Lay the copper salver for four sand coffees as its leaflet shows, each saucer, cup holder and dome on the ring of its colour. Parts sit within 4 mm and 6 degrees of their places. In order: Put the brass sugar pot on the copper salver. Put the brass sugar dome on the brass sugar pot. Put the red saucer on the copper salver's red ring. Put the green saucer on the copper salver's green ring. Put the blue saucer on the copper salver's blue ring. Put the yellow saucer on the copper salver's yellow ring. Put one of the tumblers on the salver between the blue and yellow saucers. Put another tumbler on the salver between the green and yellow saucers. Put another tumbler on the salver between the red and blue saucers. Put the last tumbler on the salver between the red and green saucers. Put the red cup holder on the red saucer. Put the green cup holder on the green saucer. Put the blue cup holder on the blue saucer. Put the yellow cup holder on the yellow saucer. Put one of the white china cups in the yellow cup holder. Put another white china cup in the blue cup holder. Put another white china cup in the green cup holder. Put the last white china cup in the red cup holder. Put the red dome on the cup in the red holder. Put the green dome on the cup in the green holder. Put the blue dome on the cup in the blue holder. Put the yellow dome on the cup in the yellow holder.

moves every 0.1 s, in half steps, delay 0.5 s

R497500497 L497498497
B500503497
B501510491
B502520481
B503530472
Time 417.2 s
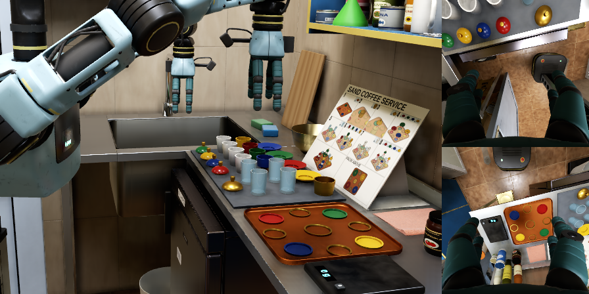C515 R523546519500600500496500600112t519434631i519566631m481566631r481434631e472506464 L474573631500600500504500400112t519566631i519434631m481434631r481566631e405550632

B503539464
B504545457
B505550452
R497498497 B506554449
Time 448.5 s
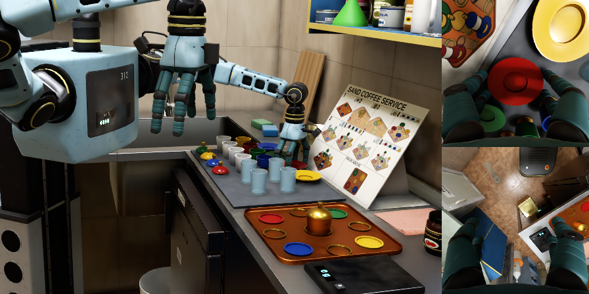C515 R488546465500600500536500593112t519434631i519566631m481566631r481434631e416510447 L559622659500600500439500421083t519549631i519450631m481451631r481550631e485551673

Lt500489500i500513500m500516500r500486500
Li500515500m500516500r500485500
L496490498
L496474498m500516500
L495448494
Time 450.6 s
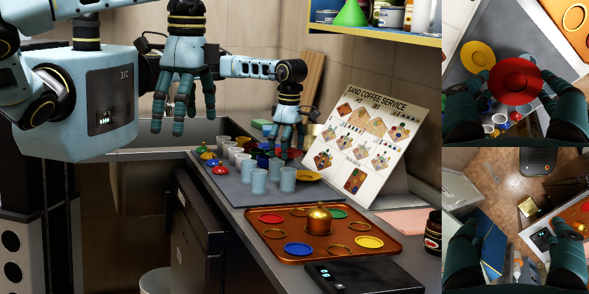C515 R488546465500600500536500593112t519434631i519566631m481566631r481434631e416510446 L547600609500600501446501416078t519547631i519453631m481452631r481546631e495549666

L464536371498494501500
L468550381498494501500
L472568398e531528419
L479574426499496498500e520526436
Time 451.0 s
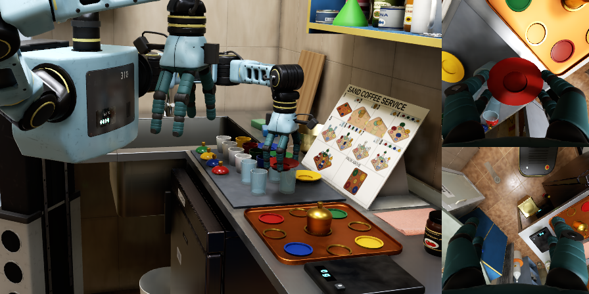C515 R488546465500600500536500593112t519434631i519566631m481566631r481434631e416510446 L541602586500600501450501414078t519547631i519453631m481452631r481546631e506551654

L487570456
L492552481
L495528494
hold
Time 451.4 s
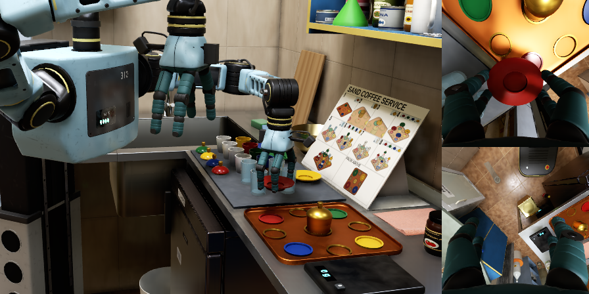C515 R488546465500600500536500593112t519434631i519566631m481566631r481434631e416510446 L536610565499600501453500412078t519547631i519453631m481452631r481546631e514555638

L498502501
hold
hold
hold
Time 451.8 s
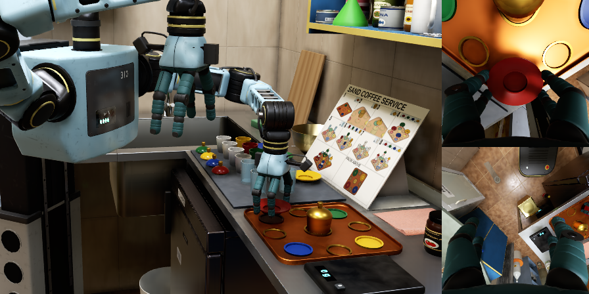C515 R488546465500600500536500593112t519434631i519566631m481566631r481434631e416510446 L534620559500600501454501411078t519547631i519453631m481452631r481546631e515559633

hold
L498498504
hold
L498498504
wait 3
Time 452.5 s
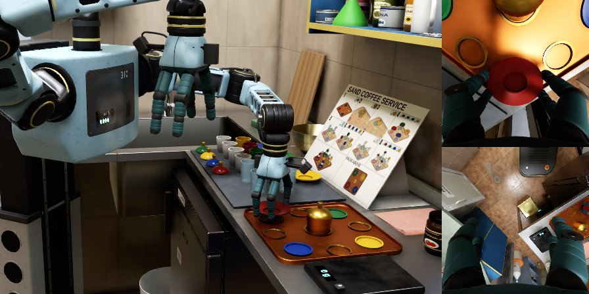C515 R488546465500600500536500593112t519434631i519566631m481566631r481434631e416510446 L534620559500600500454500411078t519547631i519453631m481452631r481546631e515559633

L498508501
L498518501
L498520501
L498516501
hold
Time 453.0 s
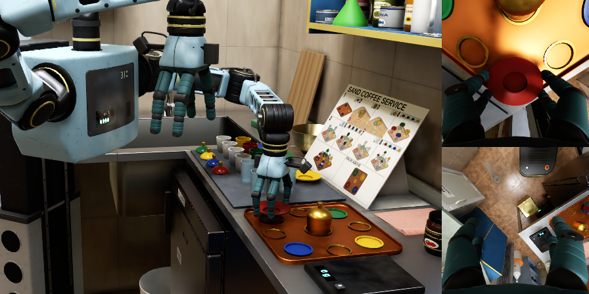C515 R488546465500600500536500593112t519434631i519566631m481566631r481434631e416510446 L534620559500600500454500411078t519547631i519453631m481452631r481546631e515559633

L498504501
hold
hold
Lt499493500i500511500m500512500r500490500
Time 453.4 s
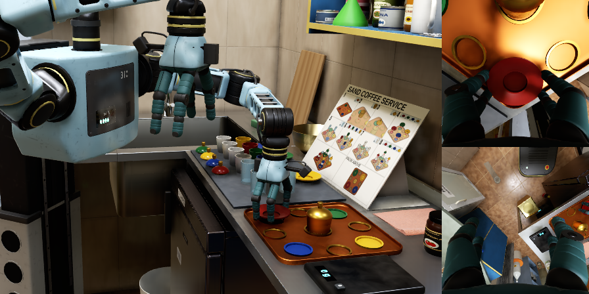C515 R488546465500600500536500593112t519434631i519566631m481566631r481434631e416510446 L534623559500600500454500411078t519547631i519453631m481452631r481546631e515560633

Lt500498500i500504500m500504500r500497500
Lt500501500i500499500m500499500r500501500
Lt500503500i500497500m500497500r500503500
Lt500505500i500495500m500495500r500505500
Lt500506500i500494500m500495500r500506500
Lt500503500i500497500m500494500r500504500
hold
L498496504m500494500r500502500
L498484504
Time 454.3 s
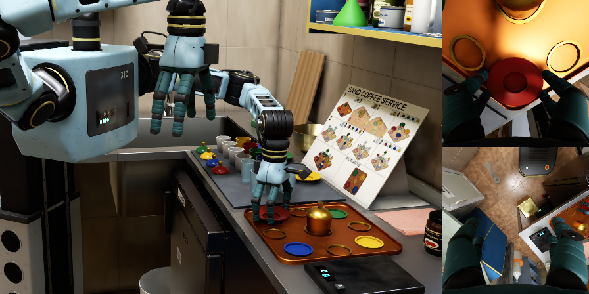C515 R488546465500600500536500593112t519434631i519566631m481566631r481434631e416510446 L535624559500600500454500411083t519550631i519451631m481450631r481548631e515560633

L499464511500496500500m500493500r500503500
L502436527499490498500m500495499r500502500
L504416549499482498500m500501500r500501500
L509416579499472498500m500503500
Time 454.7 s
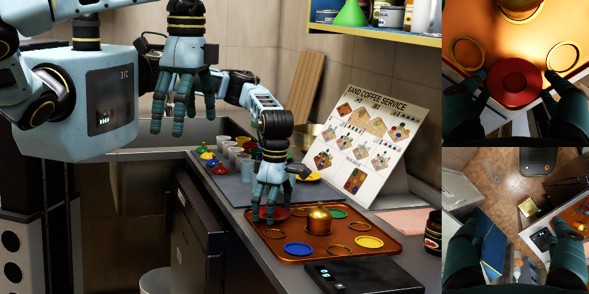C515 R488546465500600500536500593112t519434631i519566631m481566631r481434631e416510446 L535623559500600500454500411091t519554631i519447631m481449632r481552631e515560633

L512426605500462500500m500503500r500499500
L515444621500454500500
L515458626500452500500
L516472628500452500500
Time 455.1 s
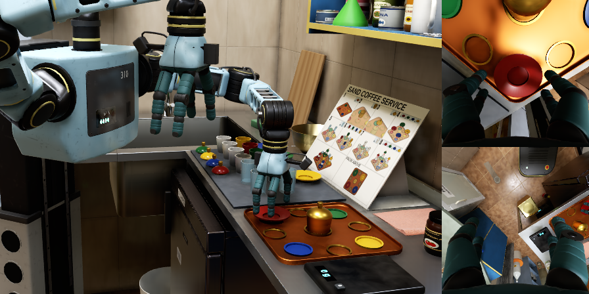C515 R488546465500600500536500593112t519434631i519566631m481566631r481434631e416510446 L535615563501600500458500409090t519554631i519447631m481444631r481554631e514557637

L516482628502452499500
L516488628502452499500
L515494629502452499500
L516496628502452499500
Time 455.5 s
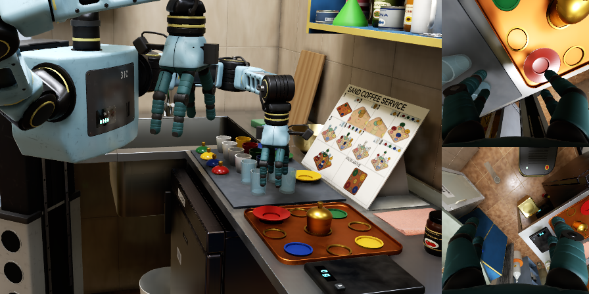C515 R488546465500600500536500593112t519434631i519566631m481566631r481434631e416510446 L537604581502600499481499402090t519554631i519447631m481447631r481553631e507552653

L516498628502452499500
L515498626502452499500
L515498626502452499500
L515498626504452499500
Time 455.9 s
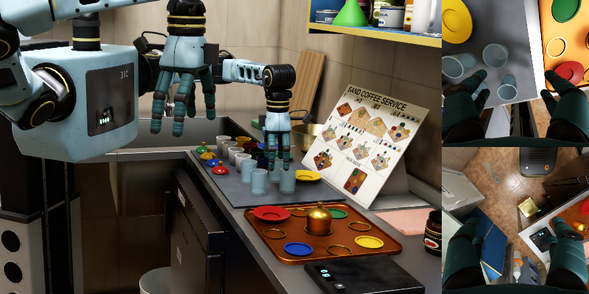C515 R488546465500600500536500593112t519434631i519566631m481566631r481434631e416510446 L540601603503600499510499400090t519554631i519447631m481447631r481553631e495550666

L515498626504452499500
L515498626503452497500
L515498626503452497500
L515500626503452497500e473498512
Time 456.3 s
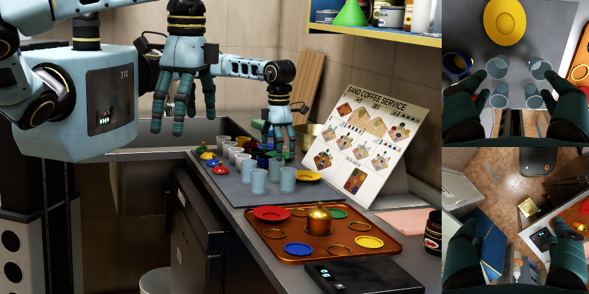C515 R488546465500600500536500593112t519434631i519566631m481566631r481434631e416510446 L543601625503600500537499407090t519554631i519447631m481447631r481553631e483547674

L515500626503452497500e481502508
L516504625503452497500e488504505
L515510623504452499500
L514524619504454499500
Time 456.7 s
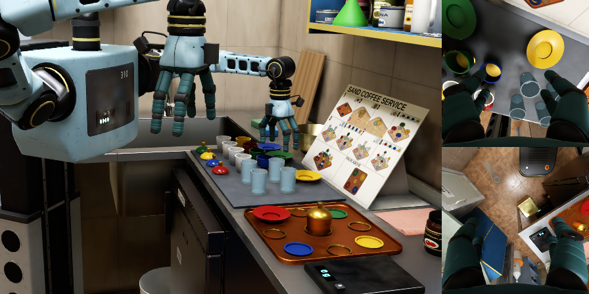C515 R488546465500600500536500593112t519434631i519566631m481566631r481434631e416510446 L546601647504600502562499422090t519554631i519447631m481447631r481553631e474545678

L513536609504458499500
L510546580503470497500
L504546549503482497500
L500532521
